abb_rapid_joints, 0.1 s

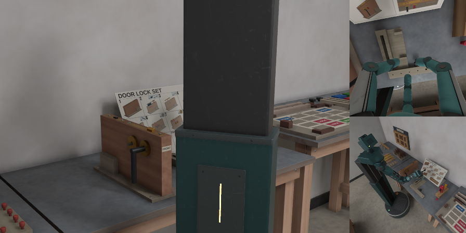R joints -17 26 102 48 -111 110, 478 212 211, 13 11 -98, 33 -94 -7, 42, tips 0 -29 152, 26 15 152, -25 15 152. Torso joints 698. Base. Camera -1138 -239 592, 91 34 -23, 35 -94 0
MoveAbsJ [-16.9,25.8,102.2,48.2,-111.2,109.9], vmax, fine, tool0;
g_MoveTo 42.3;
Set_thumb [0.0,-29.2,152.1];
Set_index [25.8,14.9,152.1];
Set_middle [-25.4,14.7,152.0];
Set_torso [698.1];
Set_base [0.0,0.0,0.0];

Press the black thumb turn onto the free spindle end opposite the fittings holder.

MoveAbsJ [-13.8,25.7,92.6,46.0,-112.5,99.5], vmax, fine, tool0;
g_MoveTo 42.7;
Set_thumb [0.0,-29.4,152.2];
Set_index [25.8,15.2,152.1];
Set_middle [-25.8,14.6,152.1];
